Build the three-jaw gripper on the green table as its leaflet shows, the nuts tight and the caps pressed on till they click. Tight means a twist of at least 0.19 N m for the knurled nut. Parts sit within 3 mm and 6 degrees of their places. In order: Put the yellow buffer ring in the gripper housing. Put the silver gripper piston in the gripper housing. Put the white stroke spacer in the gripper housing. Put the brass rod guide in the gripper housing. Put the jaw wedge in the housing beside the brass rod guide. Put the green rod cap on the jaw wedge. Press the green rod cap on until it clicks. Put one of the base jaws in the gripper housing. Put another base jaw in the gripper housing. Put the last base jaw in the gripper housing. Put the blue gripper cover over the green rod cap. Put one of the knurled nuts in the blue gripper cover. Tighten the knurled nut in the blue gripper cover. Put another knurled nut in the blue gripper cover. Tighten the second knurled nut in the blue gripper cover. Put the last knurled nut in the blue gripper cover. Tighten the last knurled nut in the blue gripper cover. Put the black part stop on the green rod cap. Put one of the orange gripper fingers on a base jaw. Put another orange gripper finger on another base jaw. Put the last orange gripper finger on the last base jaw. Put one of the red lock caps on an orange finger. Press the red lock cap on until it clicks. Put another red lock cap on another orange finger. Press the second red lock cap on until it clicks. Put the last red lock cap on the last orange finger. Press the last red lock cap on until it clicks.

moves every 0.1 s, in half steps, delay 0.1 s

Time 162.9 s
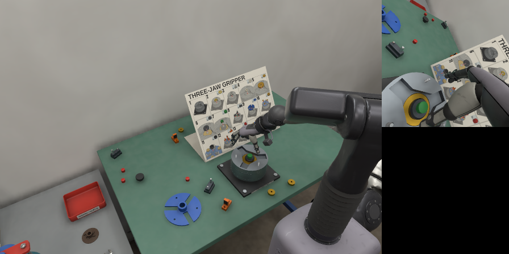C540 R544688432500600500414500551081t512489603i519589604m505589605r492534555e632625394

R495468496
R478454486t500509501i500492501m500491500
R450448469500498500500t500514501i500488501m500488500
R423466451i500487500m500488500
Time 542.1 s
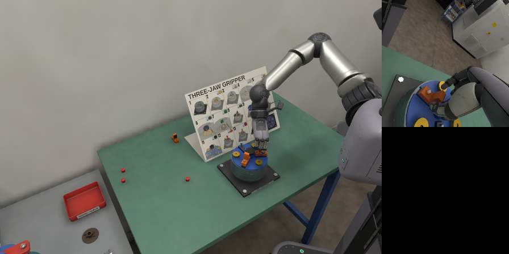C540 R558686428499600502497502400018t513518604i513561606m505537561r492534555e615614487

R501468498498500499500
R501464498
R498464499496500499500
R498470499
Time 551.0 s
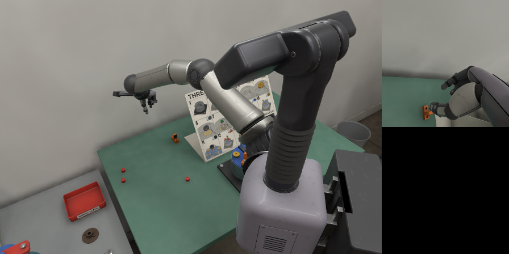C540 R451676480500600500537500593018t513518604i513561606m505537562r492534555e504605421

R551598511500564500500
R557594506503564500500
R567588504503562500500
R575578498501558498500
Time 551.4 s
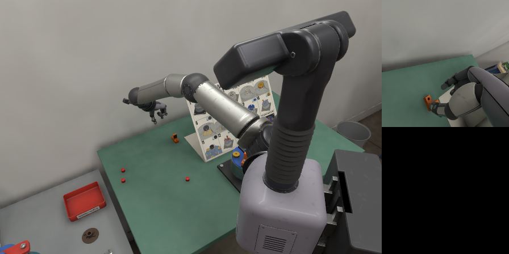C540 R460692482500600500568500573018t513518604i513561606m505537562r492534555e500616423

R578566495500552500500
R566550493500540500500
R550538493500528500500
R529520493500516500500
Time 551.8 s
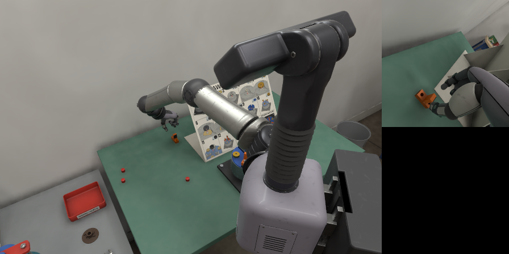C540 R471702481500600500584500554018t513518604i513561606m505537562r492534555e502620425

R515510494
hold
hold
hold
R498510499
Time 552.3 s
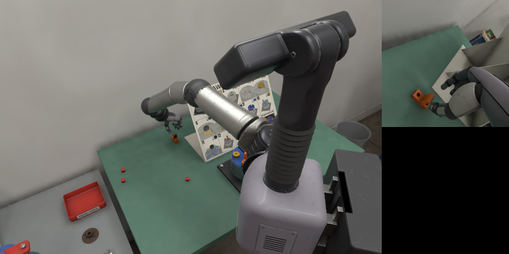C540 R473703481500600500586500551018t513518604i513561606m505537562r492534555e502621425

R497520500
R497528500
R497530500
R501526498
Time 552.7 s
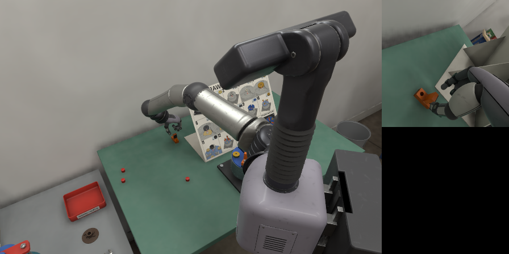C540 R472707481500600500586500551018t513518604i513561606m505537562r492534555e501625425

R501522498
R501516498
R500510497
R500504497
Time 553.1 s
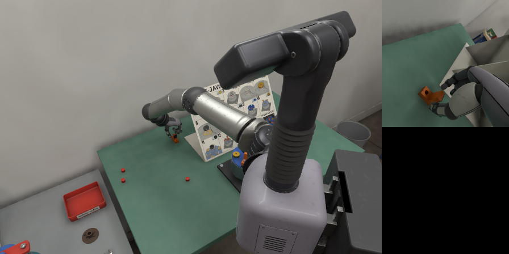C540 R472711481500600500586500551018t513518604i513561606m505537562r492534555e500628425

hold
hold
Rt500504500i499495500
hold
Rt500504500i500494499
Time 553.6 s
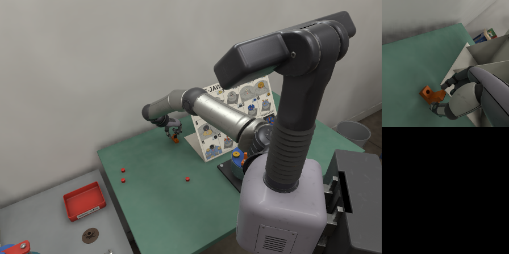C540 R472711481500600500586500551016t513520604i513559606m505537562r492534555e500628425

Rt500504500i501493499
Ri501494500
Rt500503500
Rt500499500i499500500
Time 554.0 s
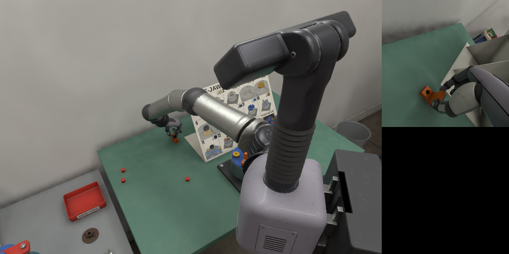C540 R472711481500600500586500551009t513523604i513552606m505537562r492534555e500628425

Rt500505499i500495498m500500499
Rt501511497i502489496m500500497r500500498
Rt501515496i502486495
Ri502487495m500500497r500500497
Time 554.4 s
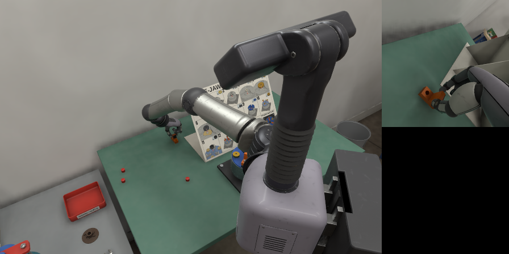C540 R472711481500600500586500551007t513524604i513550605m505537560r492534554e500628425

R501492498t501515495i502486495m500500497
R501486498r500500498
R503476497m500500497r500500498
R503468497r500500498e512476507
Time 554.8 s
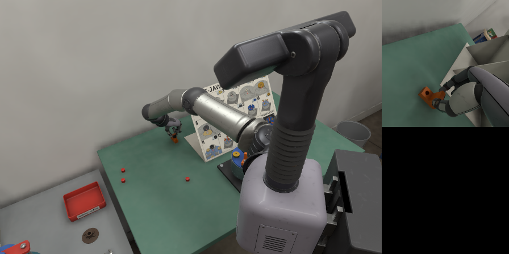C540 R472710481500600500586500551006t512525604i513551605m505537557r492534552e501627425

R501464498
R501466498t502514496m500500498r500500498
R500476497
hold
